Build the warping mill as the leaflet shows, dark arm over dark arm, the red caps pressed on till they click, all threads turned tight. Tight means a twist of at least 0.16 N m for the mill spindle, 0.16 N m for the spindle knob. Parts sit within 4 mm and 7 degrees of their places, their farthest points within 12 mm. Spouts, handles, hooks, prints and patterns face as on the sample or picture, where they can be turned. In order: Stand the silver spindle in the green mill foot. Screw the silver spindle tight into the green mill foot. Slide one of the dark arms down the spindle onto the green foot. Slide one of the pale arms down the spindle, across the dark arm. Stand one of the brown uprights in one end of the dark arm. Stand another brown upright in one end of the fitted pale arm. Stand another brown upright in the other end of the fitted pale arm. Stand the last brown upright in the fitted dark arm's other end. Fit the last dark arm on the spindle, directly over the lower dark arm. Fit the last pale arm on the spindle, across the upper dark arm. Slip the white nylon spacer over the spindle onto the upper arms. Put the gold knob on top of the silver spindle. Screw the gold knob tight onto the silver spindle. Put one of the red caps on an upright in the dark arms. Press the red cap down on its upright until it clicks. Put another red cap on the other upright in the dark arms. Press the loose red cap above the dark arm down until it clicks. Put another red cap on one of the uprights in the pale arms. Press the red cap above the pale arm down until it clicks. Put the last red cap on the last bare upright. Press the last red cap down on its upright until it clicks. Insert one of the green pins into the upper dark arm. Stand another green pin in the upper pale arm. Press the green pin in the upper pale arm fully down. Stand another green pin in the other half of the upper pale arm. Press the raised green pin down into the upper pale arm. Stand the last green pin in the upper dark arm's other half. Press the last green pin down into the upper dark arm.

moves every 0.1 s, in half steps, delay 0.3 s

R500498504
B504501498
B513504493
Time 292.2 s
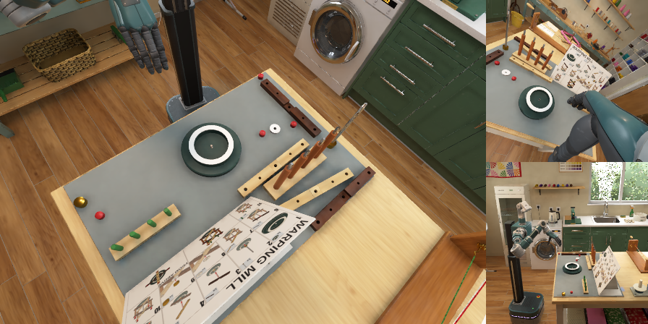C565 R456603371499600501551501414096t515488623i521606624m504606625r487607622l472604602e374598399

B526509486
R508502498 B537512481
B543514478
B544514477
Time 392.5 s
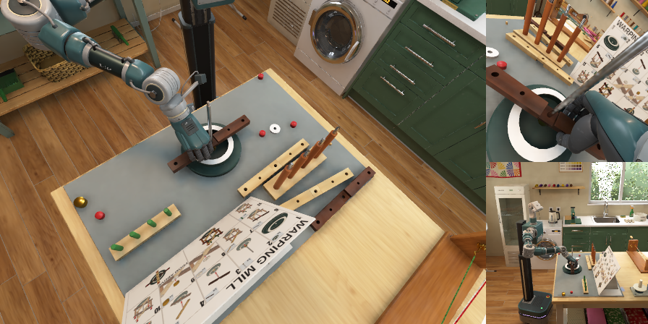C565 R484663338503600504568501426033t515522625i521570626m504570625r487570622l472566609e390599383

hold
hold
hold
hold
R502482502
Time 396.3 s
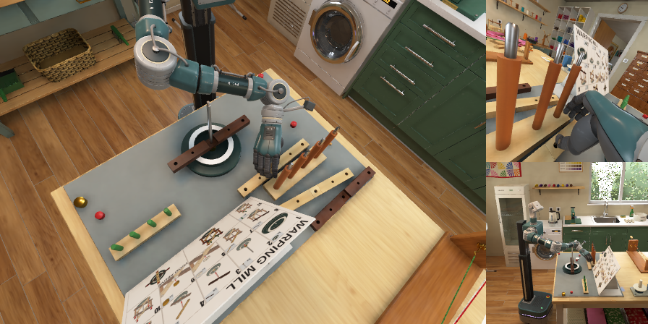C565 R542664324523590462470470410042t515519625i521575626m504575625r487576622l472578609e457609367

R500520502
R500514502
R496508508
R492504512
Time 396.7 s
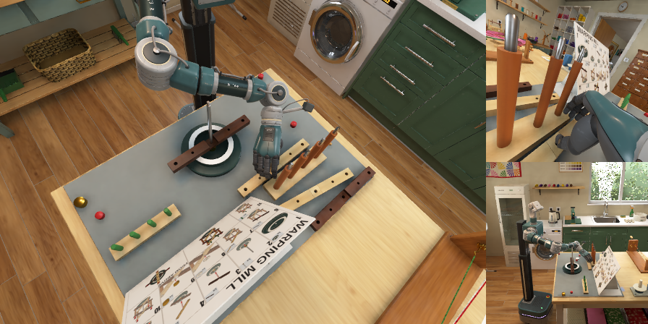C565 R542666325524590462469470410042t515519625i521575626m504575625r487576622l472578609e457610367

R489502516t500498500
R487500519t499497500
R487500519e486494497
R487500519t498496500
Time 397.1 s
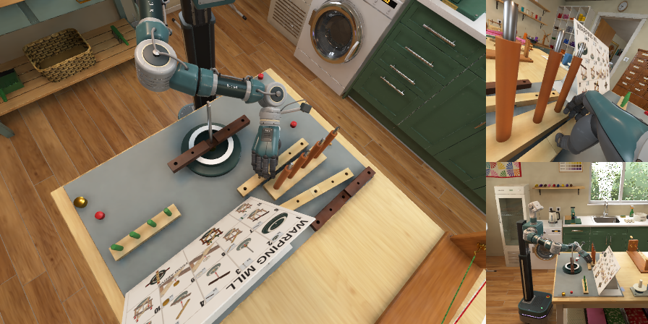C565 R541668326524589462469470410040t516521624i521575626m504575625r487576622l472578609e457612367

R487500519t497496500
R487500519
R487500519t497497500
R487500519t497497500
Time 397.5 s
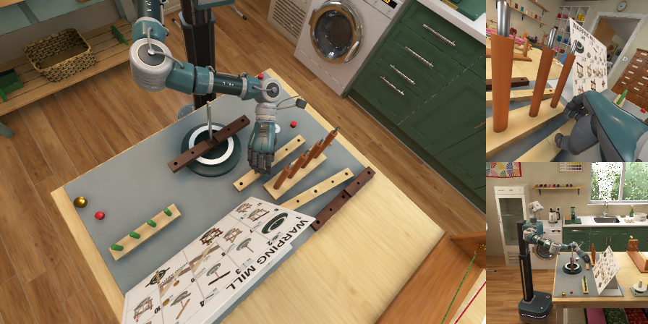C565 R538668329524589462469470410041t517519624i521575626m504575625r487576622l472578609e454611367

R489500516t497497500
R491502516t497497500
R494502510t497497500
R498500506
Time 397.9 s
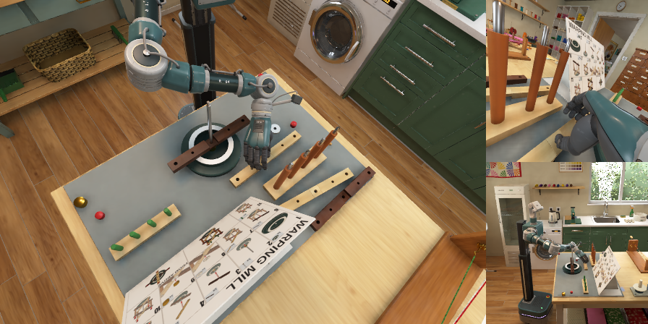C565 R535668333524590462469470410042t516518624i521575626m504575625r487576622l472578609e451612367

Rt496497500
hold
hold
hold
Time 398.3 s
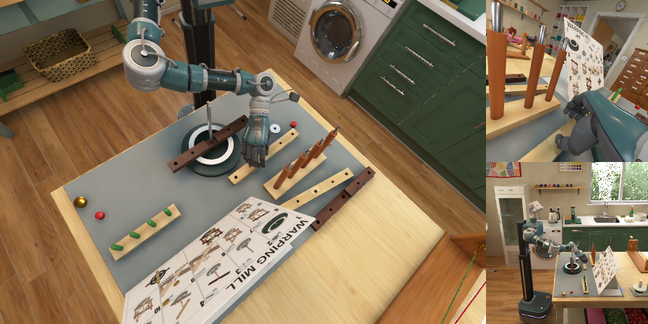C565 R534668334524590463469470410042t515518624i521575626m504575625r487576622l472578609e450612367

hold
Rt498497501
Rt499497501
Rt500499501i500499500m500499500r500499500l501499500
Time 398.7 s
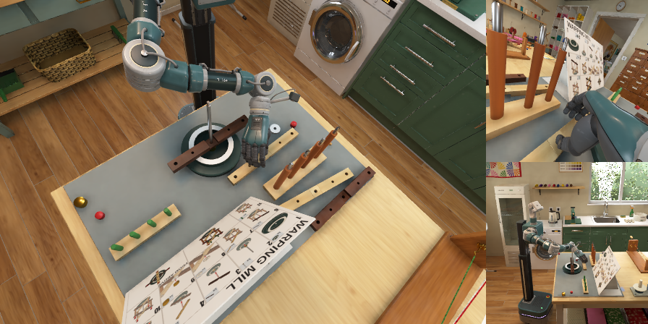C565 R534668334524590463469470410042t514518624i521575626m504575625r487576622l472578609e450612367

R500490502t501500500
R500474500t501501500e498482496
R502448500498498500500e494470494
R500430502500496500500e486460493
R498424502502488504500
R498432502506478508500
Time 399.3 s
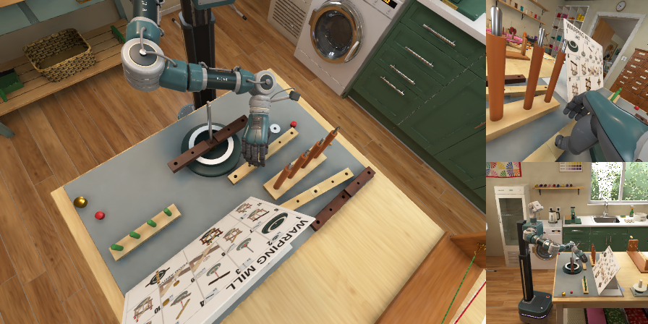C565 R533665334524590463469470410041t514518625i521575626m504574625r487576622l473577609e450610366

R496456500508466510500
R494482500508458512500
R492508500509454516500e452482502
R494524502507452518500e456484502
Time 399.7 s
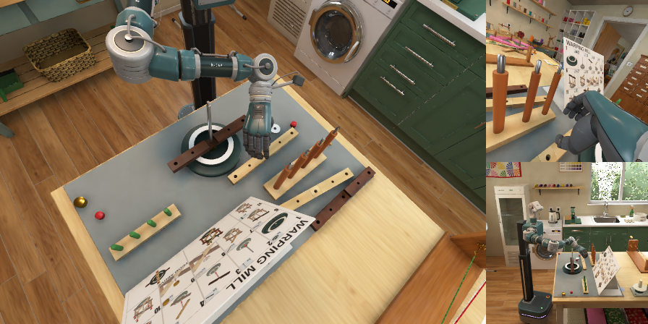C565 R533651334524591467479471407041t515519625i521574626m504574625r487575622l473577609e445601365

R494532502505452518500e462490503
R494534502505450520500
R494532502503450520500
R494536504501452518500
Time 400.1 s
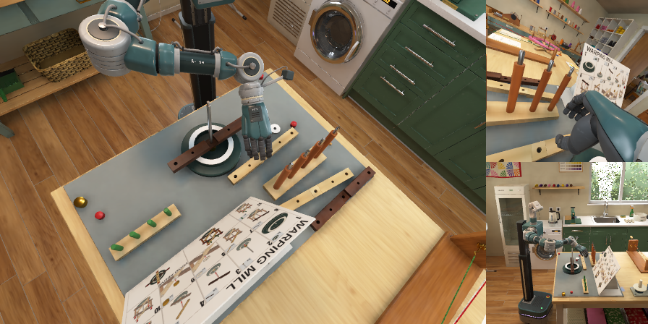C565 R532651334523595480514477404041t515519625i521574626m504574625r487575622l473577609e434597365

R496528502499458514500
R496524502496466512500e494492500
R498526504498478508500
R500526504
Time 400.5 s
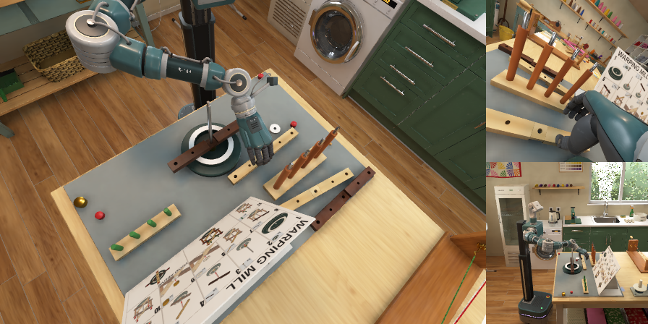C565 R530659335514598490551484415041t515519625i521574626m504574625r487575622l473577609e429596366

R500518502500498502500
hold
R502500504
hold
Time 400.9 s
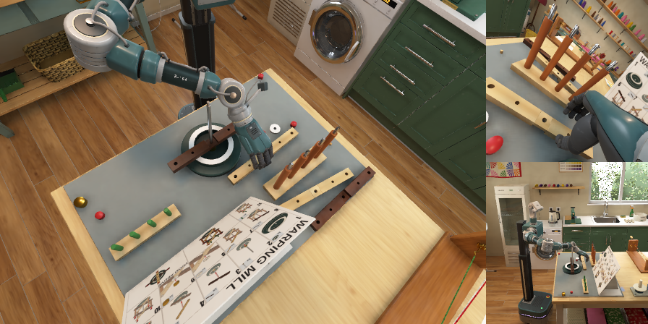C565 R529665335510599491566487426041t515519625i521574626m504574625r487575622l473577609e428596366

R502500504
R500510504498500500500
R500520504
R500524504
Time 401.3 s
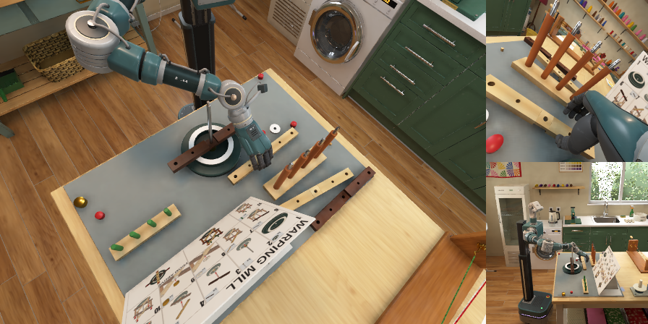C565 R529666335510599491566487426041t515519625i521574626m504574625r487575622l473577609e428596366

R500522504
R500518504
R502514502
R502508502
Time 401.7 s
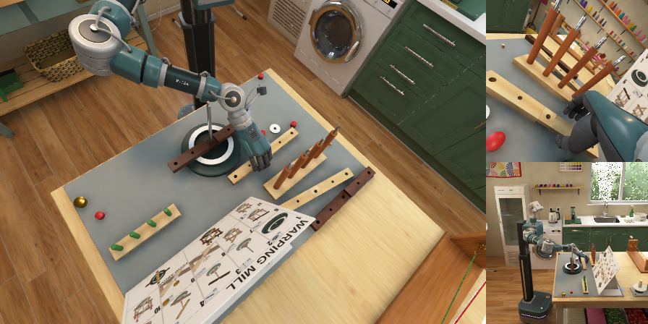C565 R529670335510599490566486426041t515519625i521574626m504574625r487575622l473577609e429599366

hold
hold
hold
hold
